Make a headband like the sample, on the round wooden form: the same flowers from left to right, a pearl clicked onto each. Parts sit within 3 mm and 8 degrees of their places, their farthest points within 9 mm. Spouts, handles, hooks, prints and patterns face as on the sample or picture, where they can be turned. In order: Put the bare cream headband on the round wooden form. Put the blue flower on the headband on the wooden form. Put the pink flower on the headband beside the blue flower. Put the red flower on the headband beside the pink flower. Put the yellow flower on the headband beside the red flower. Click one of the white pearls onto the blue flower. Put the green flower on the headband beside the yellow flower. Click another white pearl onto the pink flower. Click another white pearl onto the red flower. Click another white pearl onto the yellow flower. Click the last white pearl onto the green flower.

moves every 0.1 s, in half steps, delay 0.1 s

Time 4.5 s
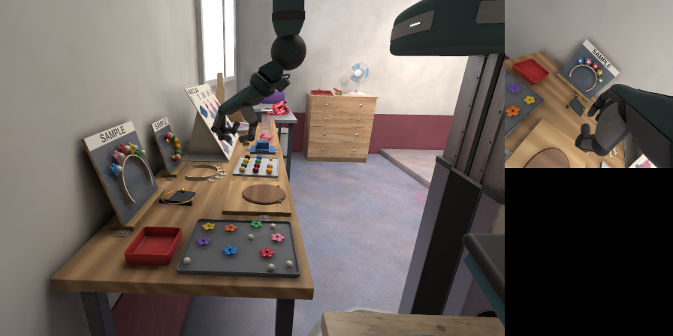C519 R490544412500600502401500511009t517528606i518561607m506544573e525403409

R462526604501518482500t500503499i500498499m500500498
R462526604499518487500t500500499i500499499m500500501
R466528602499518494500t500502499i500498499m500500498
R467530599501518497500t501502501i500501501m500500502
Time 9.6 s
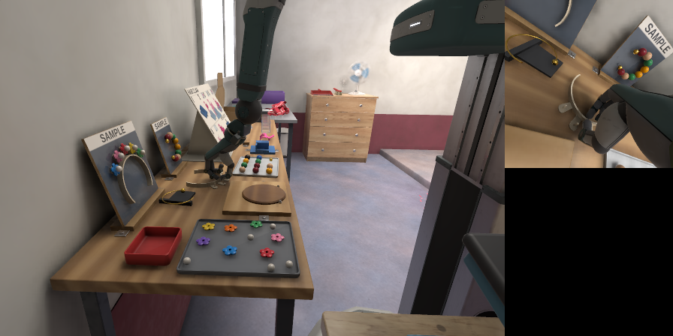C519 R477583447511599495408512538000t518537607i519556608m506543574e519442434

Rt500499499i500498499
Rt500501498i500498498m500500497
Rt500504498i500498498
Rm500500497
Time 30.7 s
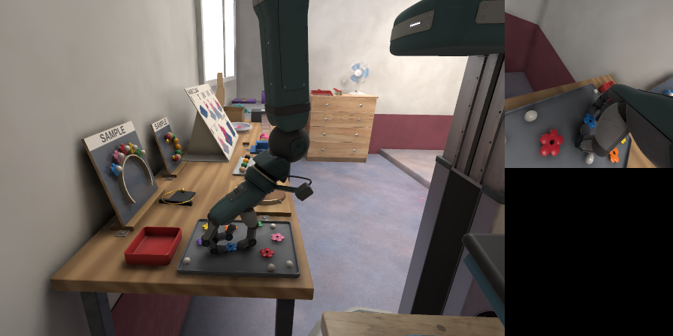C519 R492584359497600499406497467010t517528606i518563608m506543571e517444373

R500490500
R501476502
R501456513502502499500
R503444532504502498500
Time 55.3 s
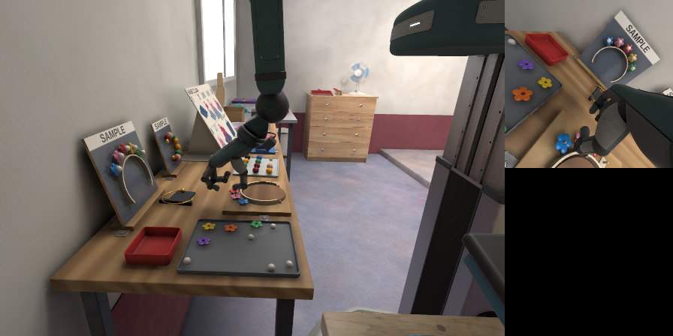C519 R485574405502600505400502500017t517524606i517570608m506543574e514432407

R491500460515468509500
R490500456515468509500
R491500454514470511500
R487502445512470512500
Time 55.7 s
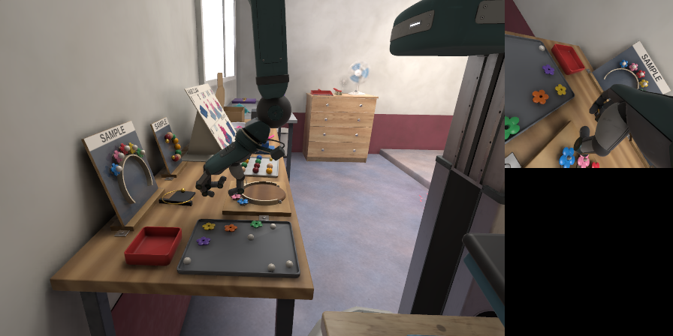C519 R483573397493599516403497477017t517524606i517570608m506543574e514433400

R482502429510470509500
R480504424507474506500
R482506434502482504500
R488508453500490500500
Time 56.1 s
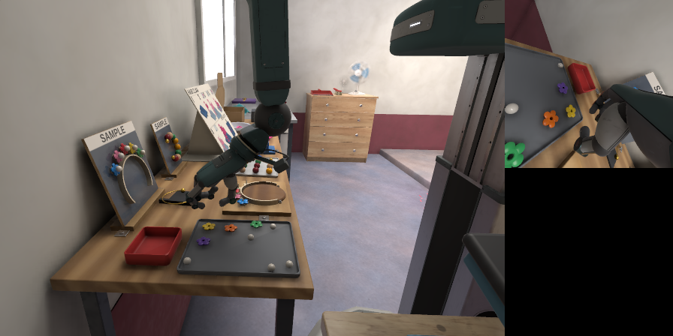C519 R479574383484597520410494458017t517524606i517570608m506543574e514436390

hold
hold
hold
hold
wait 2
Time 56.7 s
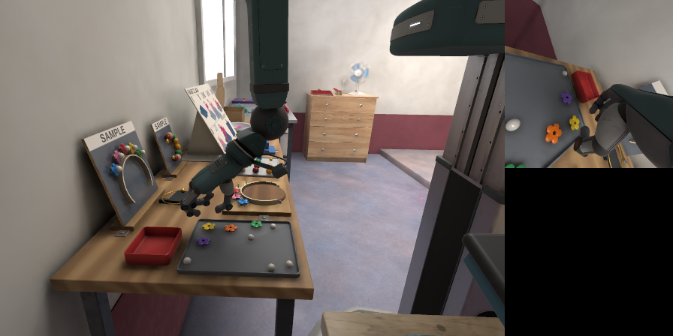C519 R478575379484597519411494455017t517524606i517570608m506543574e514437386

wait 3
R500514500
R502528499
R502536499
R502534499
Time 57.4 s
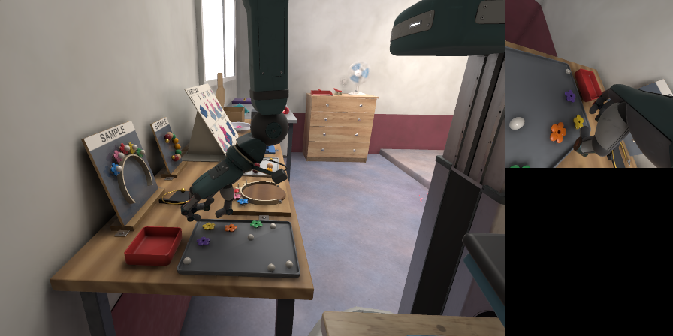C519 R478579379484597519411494455017t517524606i517570608m506543574e514440386

R500524500
R500514500
R500508500
hold
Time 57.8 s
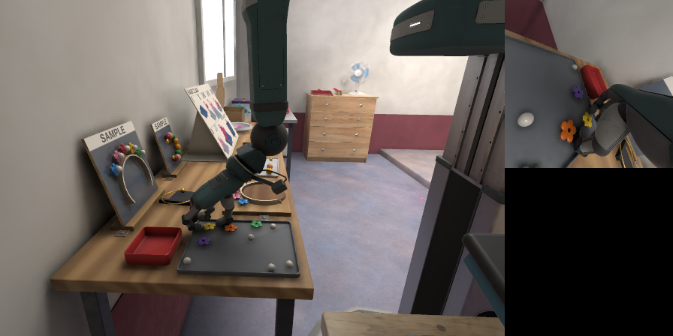C519 R478583379484597519411494455017t517524606i517570608m506543574e514445386

hold
Rt500499501
hold
R501500497
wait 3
Rt500505500i501495500
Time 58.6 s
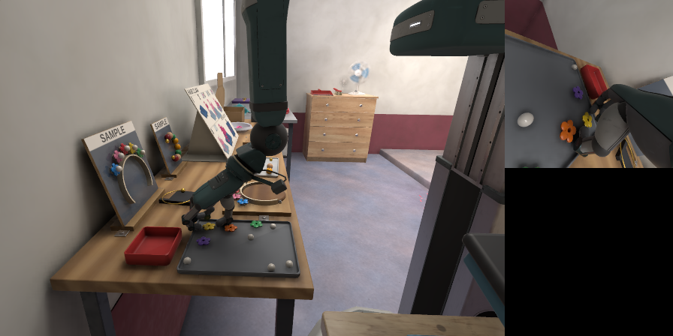C519 R478583379484597519411494455018t517524607i517570608m506543574e514445386

R500502500
Ri501495500
Ri500495500
Rt500501500i500499500
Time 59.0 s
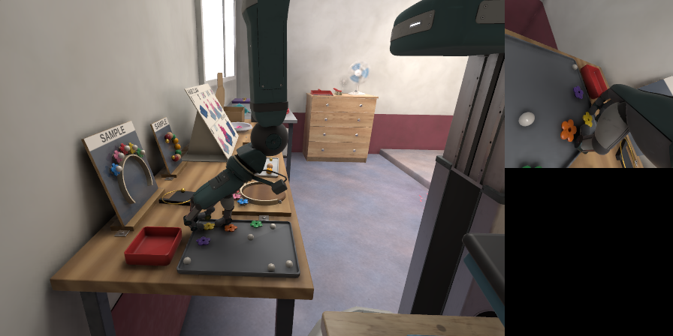C519 R478583379484597519411494455012t517527607i518566608m506543574e514445386

Rt500498499i500499499m500500499
Rm500500498
Rt500501499i500497499
Rm500500498
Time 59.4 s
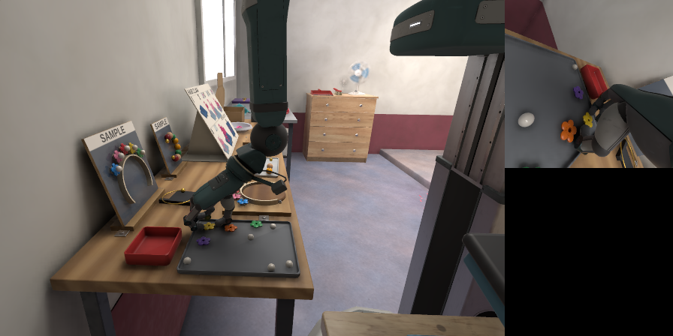C519 R478583379484597519411494455013t517526606i518565607m506543573e514445386

hold
Rm500501498
R500498500
R500488500
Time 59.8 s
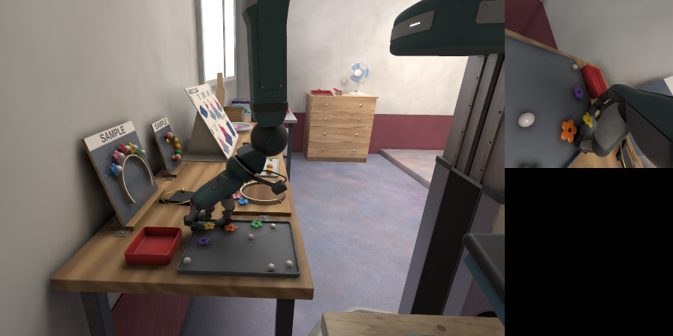C519 R478583379484597519411494455011t517527606i518564608m506544571e514445386

R501476502
R503460512500504500500
R507450525497508499500
R510462539494518496500
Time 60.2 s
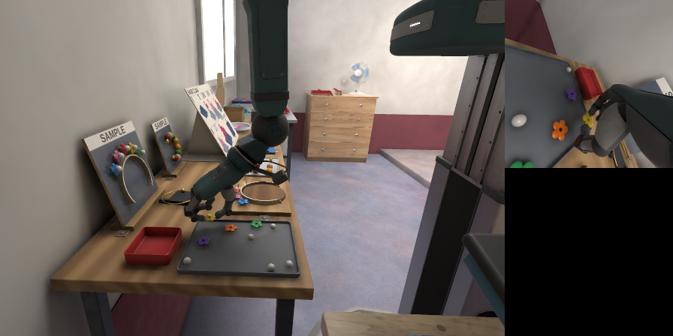C519 R478577380484597519410494456012t518527606i517564608m506544570e514440386

R513482549489526494500
R510496548485530491500
R508500543485530491500
R507500536486530493500
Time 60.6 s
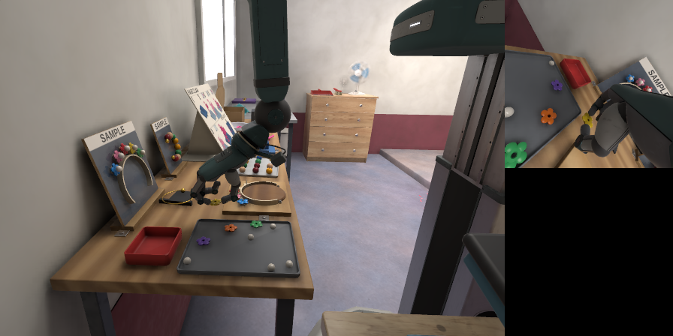C519 R481573389492599512404495474011t518527606i518564608m506544570e514434393

R508500534484530494500
R508500534484530494500
R507500532485530496500
R507500532483530496500
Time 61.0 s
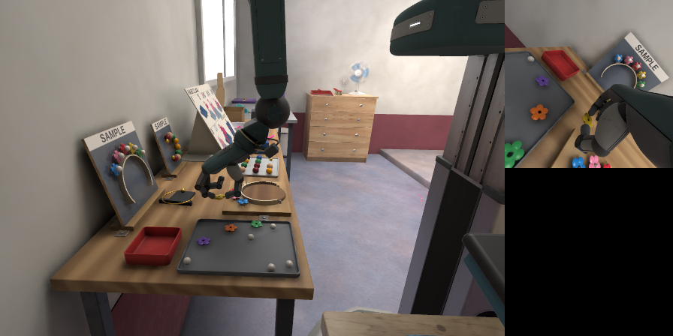C519 R483573395498600501400498496011t518527606i518564608m506544570e514433399

R508500529484530498500
R508500529484530498500
R508500529485530500500
R509500531485530500500
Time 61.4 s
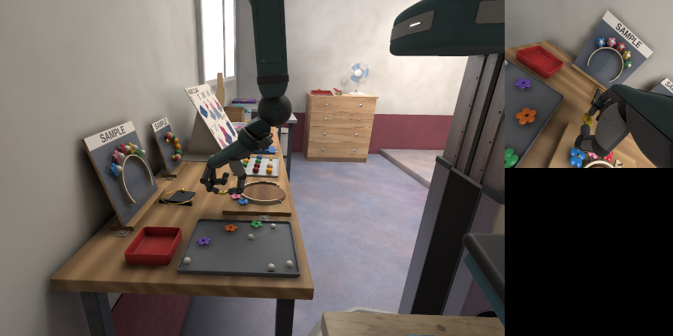C519 R484573401498599490402500518011t518527606i518564608m506544570e514433404

R510500533486530502500
R510500533486530502500
R511500535485530505500
R512500538486532504500
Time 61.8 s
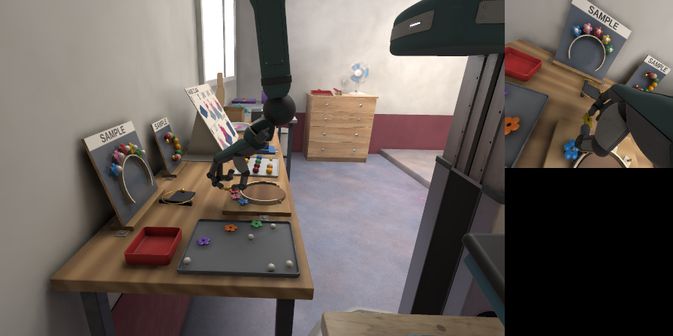C519 R486573407493598479408502539011t518527606i518564608m506544570e514434410

R514502546486530504500
R518502562491530504500
R524504575494528502500
R524508570498522501500
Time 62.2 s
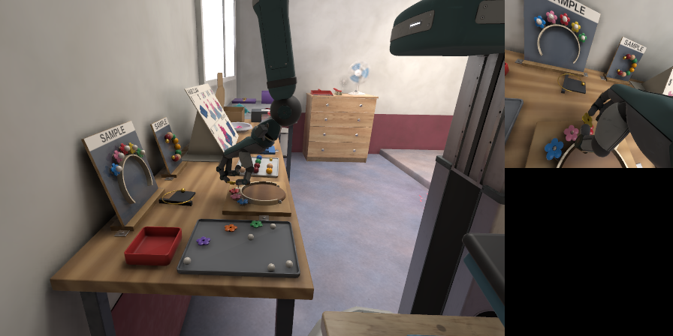C519 R489574417485595473419504558011t518527606i518564608m506544570e515436418

R517510554500514500500
R509508531502508499500
hold
hold
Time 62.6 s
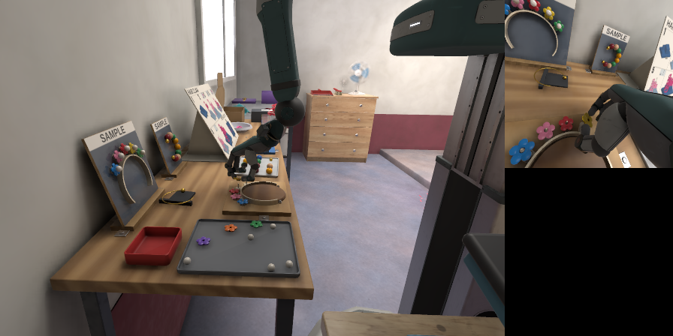C519 R492575427483595474425504566011t518527606i518564608m506544570e517437427

hold
R499500503500500500500
hold
R500500500
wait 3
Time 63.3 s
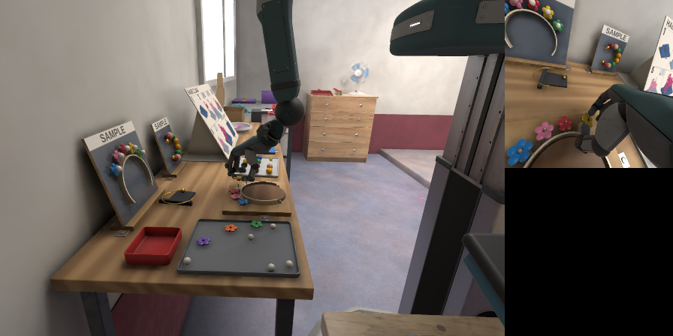C519 R492575427483595474425504566011t518527606i518564608m506544570e517438427

R500504500
R499510498
R499512498
R500512500
R500510500
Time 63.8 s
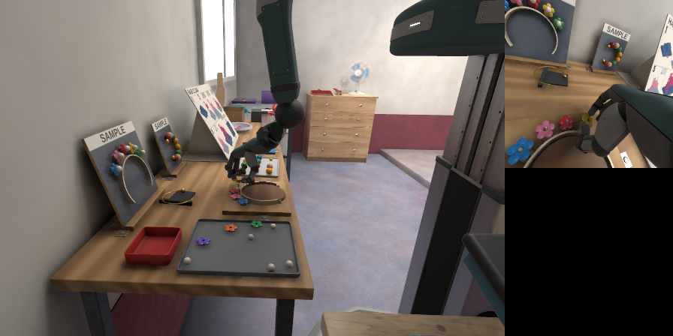C519 R492577427483595474425504565011t518527606i518564608m506544570e517439427

R498506501
R500504500
hold
hold
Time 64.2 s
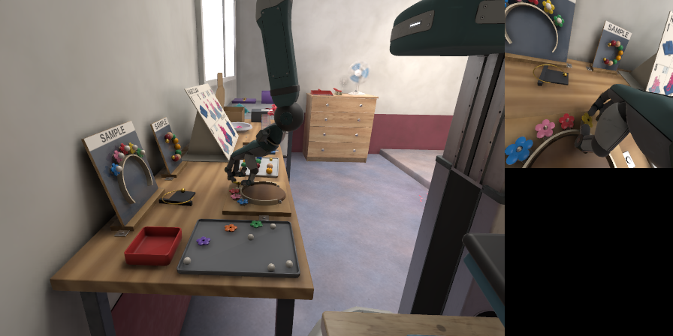C519 R492579427483595474425504565011t518527606i518564608m506544570e517441427

hold
Ri500499499
Ri500499500
Rt500498500i500502500
Rt499495502i499505500
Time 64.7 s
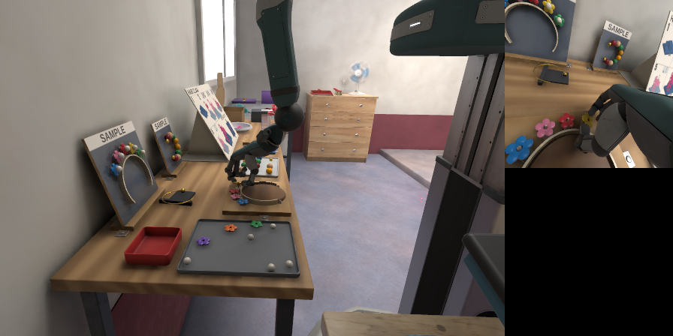C519 R492579427483595474425504565011t518527606i518564608m506544570e517441427

hold
Rt500498500i500504500m500500501
Ri500502500
Rt500500499
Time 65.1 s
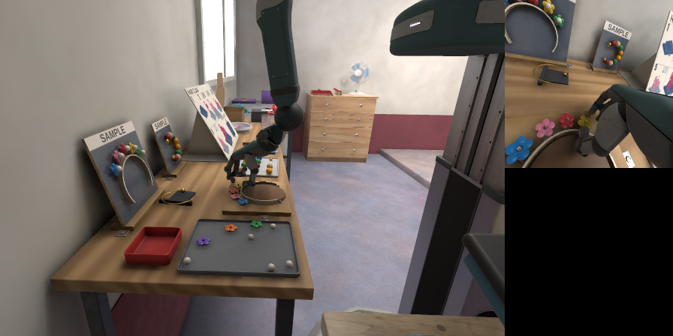C519 R492579427483595474425504565018t517524607i517570608m506544570e517441427

hold
Rm500500502
hold
Rm500500503
hold
R498496501498500496500
R497492499497498488500
R497490497496498482500
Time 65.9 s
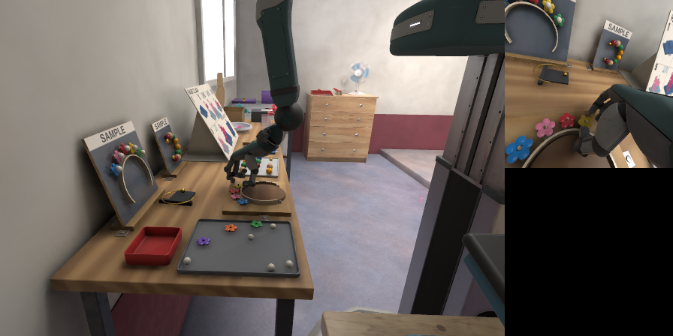C519 R492578427484595474425505565018t517524606i517570608m506544574e517440427

R496492495494498476500
R496498495493498475500
R495502493495496478500
R497506493495496485500
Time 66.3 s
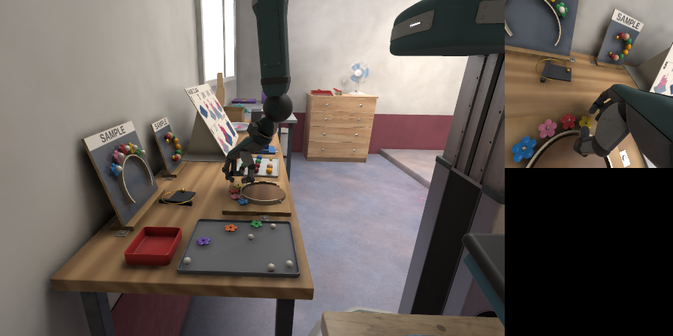C519 R492577426499595470425519564018t517524606i517570608m506544574e517434426

R500512496
R504514498
R504508498500500500500
R503502501
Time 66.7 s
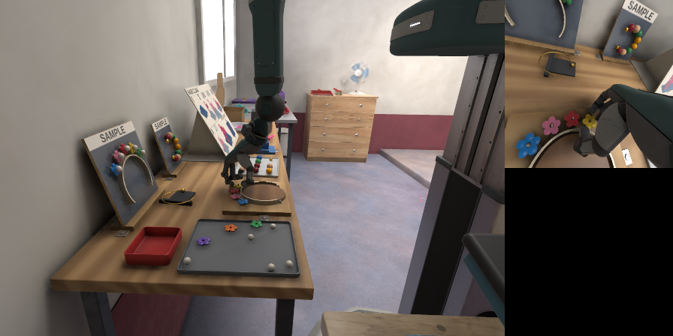C519 R492579425506595468426526562018t517524606i517570608m506544574e517435425

R505500502
hold
R503500503500502500500
R503500503
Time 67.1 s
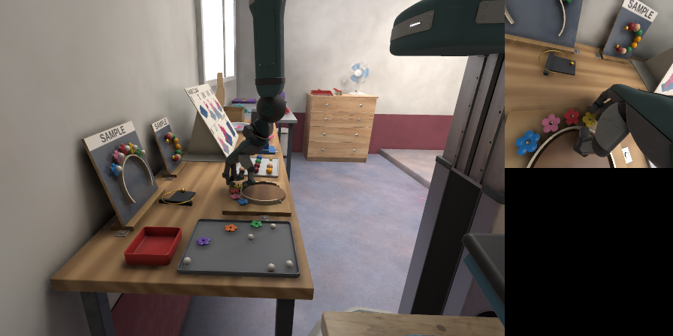C519 R493580425506595468426526562018t517524606i517570608m506544574e517435425

hold
R501500502
R498500501
R498496501
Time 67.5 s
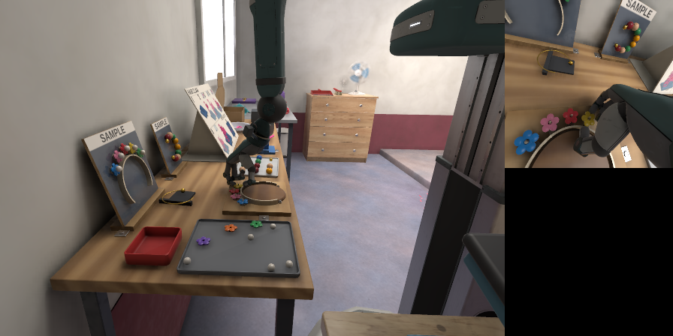C519 R493580425506595468427526563018t517524606i517570608m506544574e517435426

R498490501
R500488500
R500490500
hold
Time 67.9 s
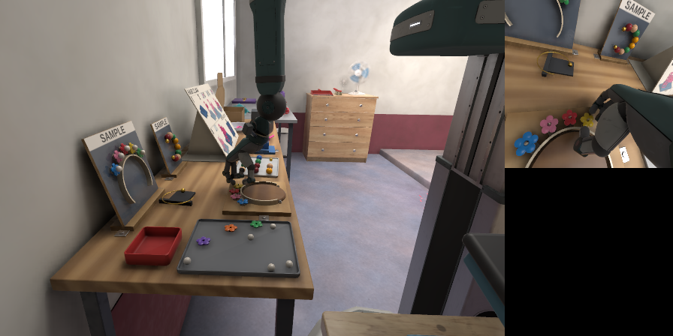C519 R493578425506595468427526563018t517524606i517570608m506544574e517434426

hold
hold
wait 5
R500488500t500505500i500495500
R503478497
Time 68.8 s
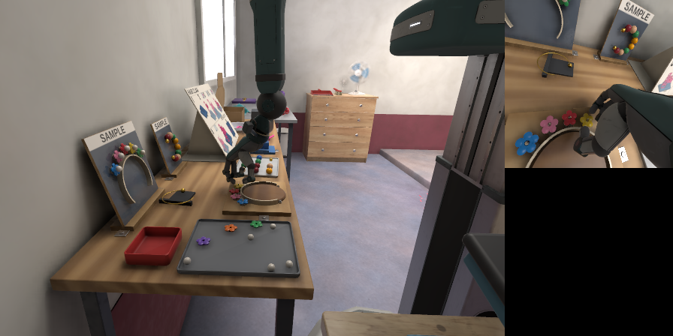C519 R493577425506595468427526563018t517524606i517570608m506544574e517433426

R509476476500494500500i500495500
R519482453503484501500i500496500
R522490445505476502500
R521496447508470503500t500497500i500499499
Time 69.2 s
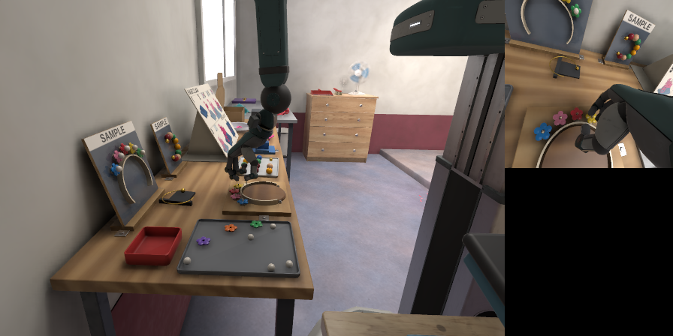C519 R496573419507595470422524557010t517529606i517564608m506544574e517429422

R517498453511468504500t500500499i500497498m500500499
R517500458511468506500t500502500i500499500m500499500
R516500461512468508500t500501500i500498500m500500499
R516500461512468508500t500501500i500498500m500500498
